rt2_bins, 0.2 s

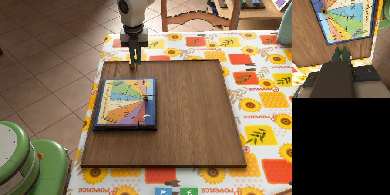R 640 118 123, 0 0 -100, -100 1 0, 11. Base. Camera 730 -780 759, -5 74 -68, 100 3 -4

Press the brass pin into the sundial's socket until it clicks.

0 140 90 128 128 128 128 255 128 128 128
